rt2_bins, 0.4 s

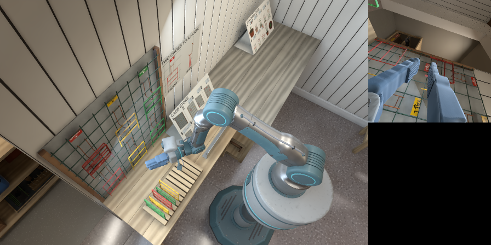R 596 296 389, 52 85 -5, 2 5 100, 24. Base. Camera 254 536 1467, 27 -42 -87, -82 -57 2

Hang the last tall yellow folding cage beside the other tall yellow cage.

0 105 103 81 127 132 184 187 128 128 128
